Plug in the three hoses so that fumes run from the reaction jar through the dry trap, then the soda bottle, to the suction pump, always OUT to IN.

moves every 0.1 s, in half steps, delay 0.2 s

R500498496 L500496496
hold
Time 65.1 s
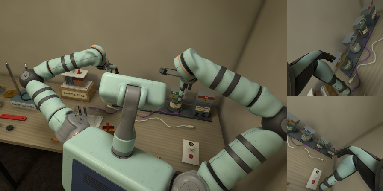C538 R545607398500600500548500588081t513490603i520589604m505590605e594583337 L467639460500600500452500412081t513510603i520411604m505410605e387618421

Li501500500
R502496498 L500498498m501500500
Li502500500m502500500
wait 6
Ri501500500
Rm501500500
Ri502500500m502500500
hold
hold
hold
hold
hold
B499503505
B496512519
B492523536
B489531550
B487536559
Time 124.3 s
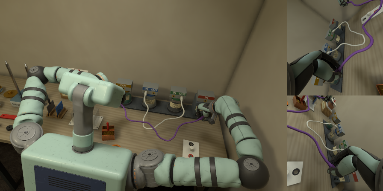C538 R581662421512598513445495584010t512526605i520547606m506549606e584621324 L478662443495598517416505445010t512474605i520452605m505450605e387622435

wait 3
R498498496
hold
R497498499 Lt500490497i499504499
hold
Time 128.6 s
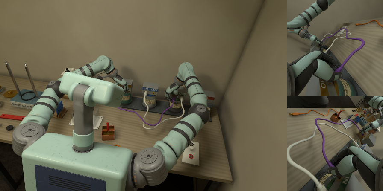C538 R553672466530595501405530499010t513526605i520547606m506549606e565635397 L478673478504600503404503527010t512474605i520452605m506450605e400646440

R499496507 L500496504
R499496507 L501496506
R501498506 L499496507
Rt500516495i499491497m499492497 L499498507t499489496i499505498
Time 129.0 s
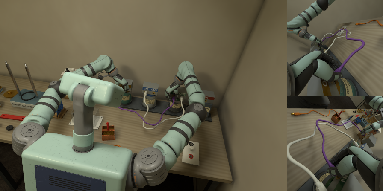C538 R554672468530595501405530498010t514526605i520548606m506549606e563635399 L478673480504600503404503528010t512474605i520452605m506451605e402645440

Rt500517494i498490496m499491496 Lt499487496i498506498m499506497
Rt500518494 Lt499486496i498507498m499507497
Lt499487496i498508497
hold
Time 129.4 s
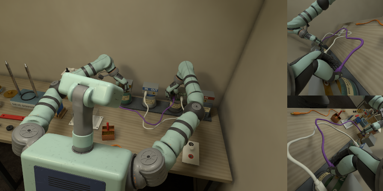C538 R554672468530595501405530498009t515527605i521548606m507549606e562635400 L479673480504600503404503528010t513473604i520451605m505450605e403645440

Lt498488496
hold
R499498503t500525490i497486495m498487494 Lt499480492i498512495m500511494
R501498506t502534484i496481492m497483491 L494498507t501471487i497516493m499515492
R501498508t502534483i495481491m497482490 L494498511t501471486
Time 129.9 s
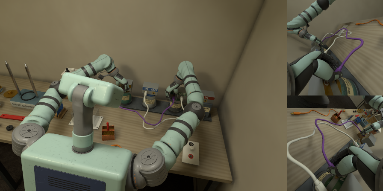C538 R554672468530595501405530498009t515527605i521548606m507549606e562635400 L479673480504600503404503528010t513473604i520451605m505450605e403645440

R501498508 L494500511t501471486m499516492
R505498507i497480491e481510517 L493500510t504470485m501515493
R504500509 L492502512t504470485
R505502511 L491502515
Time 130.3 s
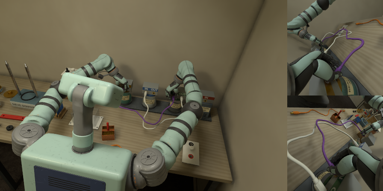C538 R554672470530595501405530498008t516528605i521548606m507549606e559636402 L478673481504600503404503528008t513471604i520451605m503450605e404645440

R505500511 L492504517
R505498511 L492504517
hold
hold
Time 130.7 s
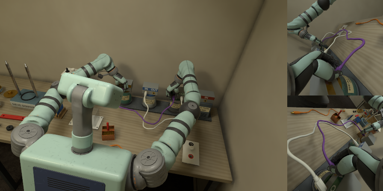C538 R555672470530595501405530498008t516530604i519550607m507551607e557636404 L478673482504600503404503528008t515470604i522449606m510448606e405645440

R501500506
hold
hold
hold
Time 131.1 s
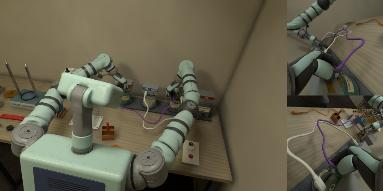C538 R555672471530595501405530498008t515530604i519550607m507551607e556636404 L477673483504600503404503528008t516469603i522448606m510447606e405645440

hold
hold
R504500509 L493502514
R505500511 L492500517
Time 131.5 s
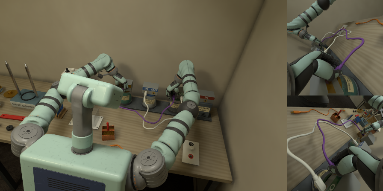C538 R555672471530595501405530498008t515530604i519550607m507551607e556636404 L477673483504600503404503528008t516468603i522448606m509447606e405645440

R506500513 L494502520
R505502515 L494504522
R505502517e478506514 L494504522
R505502517e478506514 L494504522
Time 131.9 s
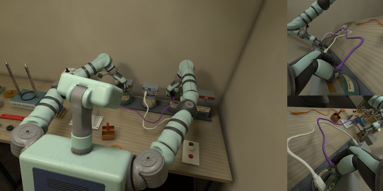C538 R555672471530595501405530498008t517532604i520552607m507552607e554636406 L477673483504600503404503528008t516467603i523447606m510446607e407645440

hold
hold
hold
hold
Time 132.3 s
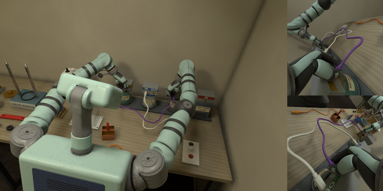C538 R556672471530595501405530497008t517532604i521553608m507553608e552637407 L477673484504600503404503528008t516467603i523447606m510446607e408645440

R503502512 L495502513
R501502506 L495502509
R499500503 L497502503
R498500501 L497500499
R498500501
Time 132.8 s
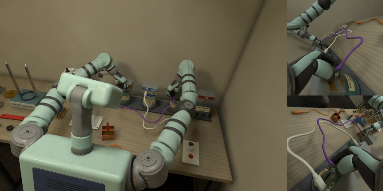C538 R555672471530595501405530497008t517532604i520552607m507553607e555638405 L477673484504600503404503528008t516467603i523447606m509446607e407645440

hold
hold
Rt500524489i497482493m497483492 Lt501480490i496515494m496515493
Rt500508497i499494498m499494498 Lt500493497i499505498m498505498
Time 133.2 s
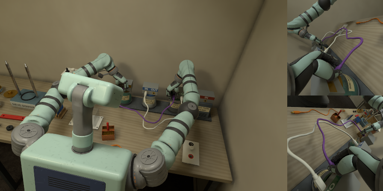C538 R555672471530595501405530498008t516531604i520551607m507552607e557638404 L478673483504600503404503528008t515467603i522447606m509446607e405645440

Rt500499500i500501500m501500500 Lt500501500i500499500m501500500
Ri500501500m503501500 Li500498500m501499500
Rt500499500i499501500m501502500 Lt500501500i499498500m501498500
Rt500498499i499501499m500502499 Lt500502500i499498500
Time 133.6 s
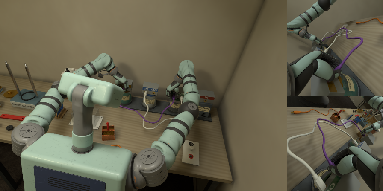C538 R555672471530595501405530498012t517529605i520554608m507553608e557638404 L478673484504600503404503528012t516469603i523445606m509444607e405645440

R498496496t499495500i499504499m500504499 Lt499506500i499496499m500496499
Rt497491500i499506498m499505499 Lt498508501i498497499m498497499
Rt497494500i500504498m499503499 Li498499499m497499499
Ri501500499m499501499 Lt498504501i499501500m497501499
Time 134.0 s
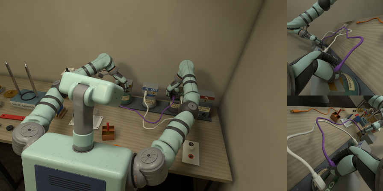C538 R556673472530595501405530498019t516526604i519557607m507556607e557638404 L477673484504600503404503527019t515473603i522441606m509441607e405645440

Ri501498500m499499499 Li500502499m498502499
Rt499500500 Li500502499
L499496498i500502500
R496496495
